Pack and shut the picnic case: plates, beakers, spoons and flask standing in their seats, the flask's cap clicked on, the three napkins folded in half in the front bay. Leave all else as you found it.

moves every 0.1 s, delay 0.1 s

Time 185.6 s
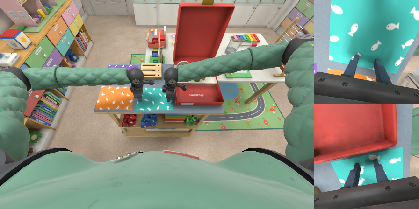C561 R522677358500600500500500400035e638576345 L474677359500600501500501400040e355597327 E500560

hold
hold
R501502499500500500493 L500501499501500501494
hold
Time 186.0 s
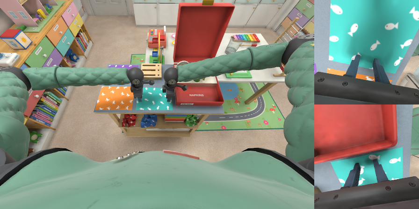C561 R522677359500600500500500400035e638576345 L474677359500600500500500400029e355597327 E500560

L501502499500500500500
R501502499500500500504
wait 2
R501502499500500500494 L500501499501500500494
hold
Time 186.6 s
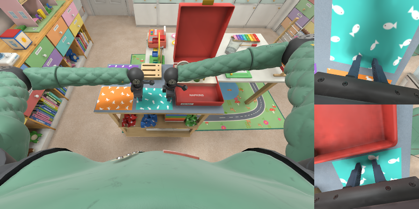C561 R522677359500600500500500400028e638576345 L474677359500600500500500400028e355597328 E500560

hold
hold
hold
hold
R501502498500500500494 L500502500500500500494
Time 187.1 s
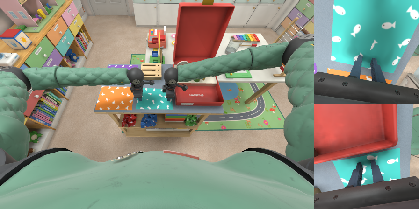C561 R522677359500600500500500400023e638576345 L474677359500600501499501400023e355597327 E500560

hold
hold
hold
R500502499500500500494 L500501499501500500494
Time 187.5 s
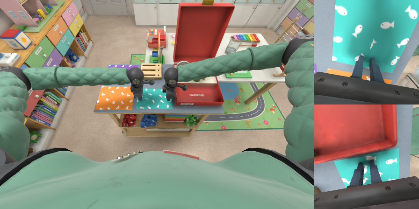C561 R522677359500600500500500400017e638576345 L474677359500600500499500400017e355597328 E500560

hold
hold
hold
R501502499500500500497 L500502499500500500497
R501502499500500500504 L500502499500500500497
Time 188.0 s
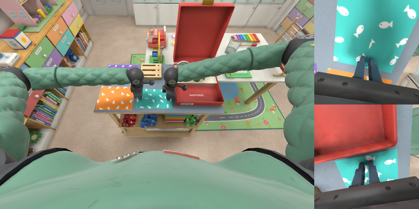C561 R522677358500600500500500400011e638576345 L474677359500600501499501400011e355597327 E500560

L500501499500500500497
hold
R501502499500500500490
hold
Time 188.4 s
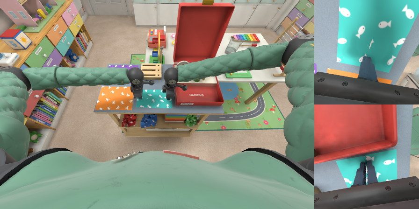C561 R522677358500600500500500400006e638576345 L474677359500600500499500400000e355597327 E500560

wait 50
R501499499 L500499499
R501496499 L500496499
R500493499 L501493499
R500492498 L501491499
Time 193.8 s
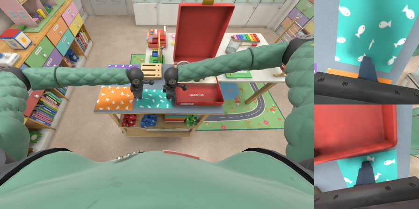C561 R522677358500600500500500400000e638576344 L474677358500600500499500400000e355597327 E500560

R500492498 L500491499
R500492499 L500492499
hold
R500497499 L500498499
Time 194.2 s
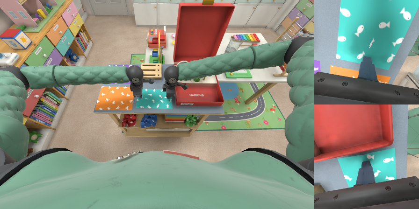C561 R522674358500600500500500400000e639574344 L474673358500600501499501400000e354596327 E500560

hold
hold
R501499499500500500540 L501499499500500500540
R501500499500500500540 L501499499500500500540
R500500499500500500540 L500499499500500501540
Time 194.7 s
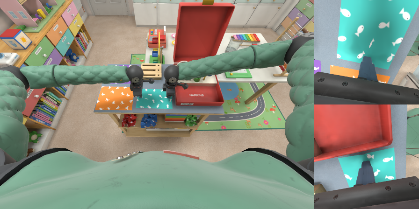C561 R522673358500600500500500400000e639574344 L474673358500600500499500400000e354596327 E500560

R500499499500500500540 L500499499500500501540
R500499499500500500529 L500499499500500500531
hold
hold
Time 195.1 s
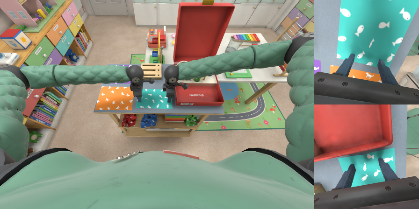C561 R522674358500600500500500400061e639574344 L474673358500600500499500400060e354596327 E500560

L501500499
R500500499
L500501499
R500501499 L500501499
R500503499 L500502499
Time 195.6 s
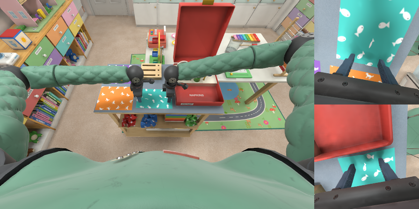C561 R522674358500600500500500400061e639575344 L474674358500600500499500400060e354596327 E500560

R501504499 L501503500
R501504499 L501504500
R500504499 L500504499
R500504499 L500503499
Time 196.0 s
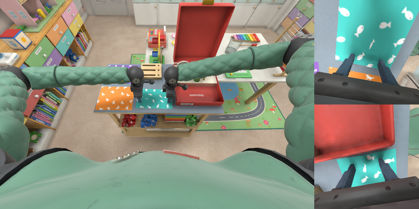C561 R522676358500600500500500400061e639576344 L474676358500600500499500400060e355597327 E500560

R500503500 L500503499
hold
hold
hold
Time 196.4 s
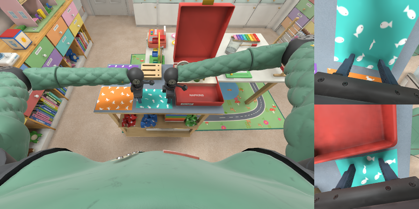C561 R522677358500600500500500400061e638577345 L474677359500600500499500400060e355597327 E500560

R501500499500500500492 L501500499500500500492
hold
hold
R500500499
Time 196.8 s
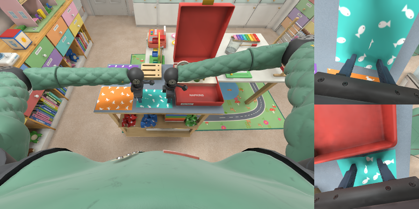C561 R522677358500600500500500400053e638577344 L474677359500600500499500400052e355597327 E500560

R500500499500500500493 L500500499501500500493
hold
hold
hold
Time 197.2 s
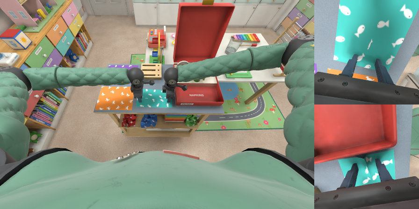C561 R522677358500600500500500400046e638577345 L474677359500600501499501400045e355597327 E500560

R500500499500500500494 L500500499500500500495
hold
hold
L500500499500500500497
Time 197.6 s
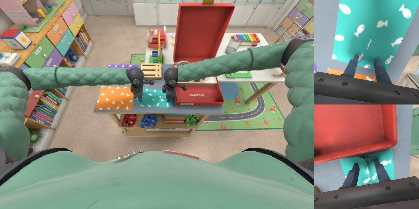C561 R522677358500600500500500400040e638577345 L474677359500600500500500400041e355597327 E500560

hold
hold
R501500499500500500493 L500500499501500500495
hold
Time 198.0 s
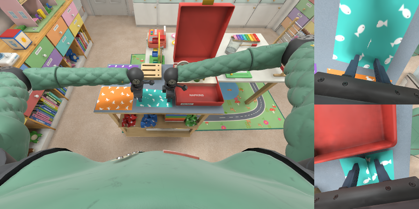C561 R522677358500600500500500400040e638577345 L474677359500600500500500400033e355597327 E500560

hold
hold
R500500499500500500493 L500500499500500500494
hold
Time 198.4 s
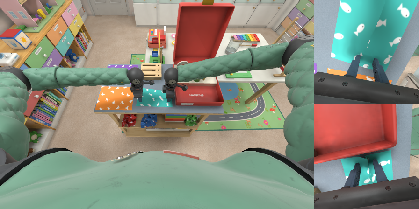C561 R522677358500600500500500400026e638577344 L474677358500600500500500400027e355597327 E500560

hold
R500500499500500500493 L500500499500500501492
hold
hold
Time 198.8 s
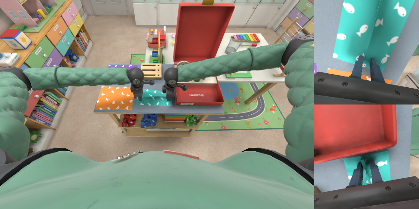C561 R522677358500600500500500400019e638577345 L474677359500600500500500400019e355597327 E500560

hold
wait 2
R500500499500500500496 L500496499
R500500499500500500493 L500493500500500500531
L501494503
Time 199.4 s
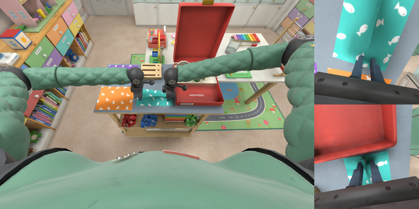C561 R522677358500600500500500400013e638577345 L474676358500600500500500400019e355597327 E500560

R501500499500500500497 L501496506
L500498508
R501500499500500500497 L500498508
L501500504
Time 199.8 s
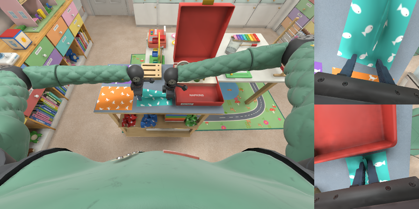C561 R522677358500600500500500400003e638577344 L474675361500600500500500400050e355596328 E500560

R500500499500500500504 L501501501
L500502499
R501500499500500500495 L500503499
L500504499
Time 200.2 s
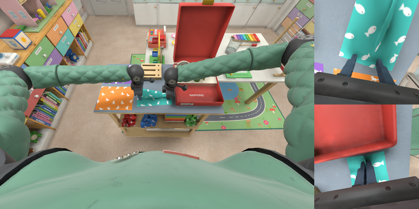C561 R522677358500600500500500400003e638577344 L474676362500600500500500400050e356597328 E500560

L500503499
hold
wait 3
L500502499501501500494
L500502498
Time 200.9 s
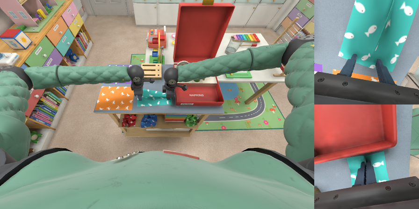C561 R522677358500600500500500400002e638577345 L474677362500600500500500400050e356597328 E500560

L500502497500500500490
L500502496
L500502496501500500492
L500502495
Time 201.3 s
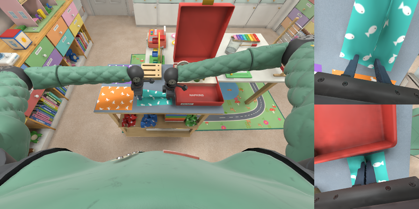C561 R522677358500600500500500400002e638577345 L474677362500600500499500400040e356597328 E500560

L500502496500500500495
L500502495
L500502495500500500494
L500502495
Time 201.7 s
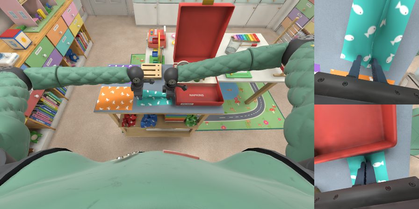C561 R522677358500600500500500400002e638577345 L474677361500600500499500400027e355598328 E500560

L500502495500500500495
L500502495
L500502495
hold
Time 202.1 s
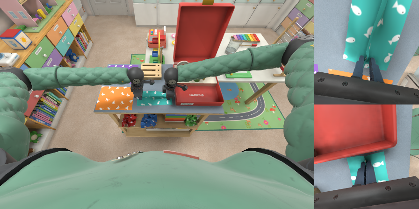C561 R522677358500600500500500400002e638577345 L474677359500600500499500400015e355598327 E500560

hold
hold
L499502498500500501494
hold
hold
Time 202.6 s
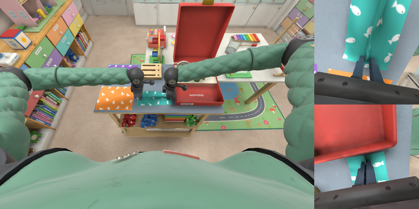C561 R522677358500600500500500400002e638577345 L474677359500600500499500400009e355598327 E500560

L500502498
L500502498500500500497
hold
L500502498500500500504
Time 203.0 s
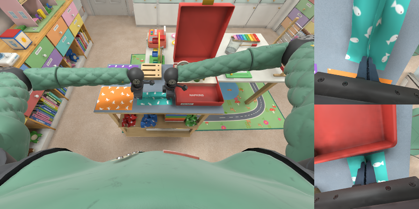C561 R522677358500600500500500400002e638577345 L474677359500600500499500400003e355598327 E500560

hold
L500502499500500500495
hold
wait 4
R500495499 L500497498e502497503
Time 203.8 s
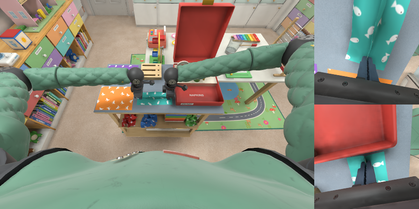C561 R522677358500600500500500400002e638577345 L474677359500600500499500400002e355598327 E500560

R500490499 L500491498
R500484499 L500485499
R501481499 L500481499
R500480499e501489502 L500480499
